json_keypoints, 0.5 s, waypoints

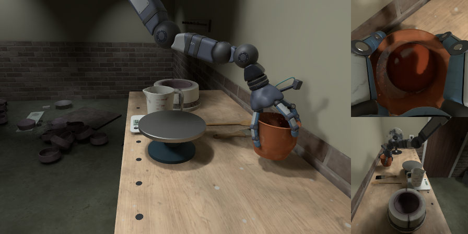R 345 497 925, 33 43 -84, 22 -90 -38, 135, tips 0 -65 150, 61 2 147, -1 86 144, -81 2 147. Base. Camera 913 77 1229, -91 15 -39, 15 99 3
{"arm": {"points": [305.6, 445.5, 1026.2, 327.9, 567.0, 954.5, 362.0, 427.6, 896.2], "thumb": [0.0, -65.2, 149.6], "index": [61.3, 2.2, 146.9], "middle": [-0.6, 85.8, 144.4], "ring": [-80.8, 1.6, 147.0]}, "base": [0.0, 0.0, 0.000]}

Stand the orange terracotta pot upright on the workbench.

{"arm": {"points": [310.0, 444.2, 985.2, 332.9, 558.9, 910.6, 364.6, 434.0, 858.0], "thumb": [-1.0, -47.2, 149.6], "index": [19.8, 7.1, 140.9], "middle": [-9.5, 40.7, 149.4], "ring": [-37.0, 14.9, 149.6]}, "base": [0.2, 0.4, 0.000]}
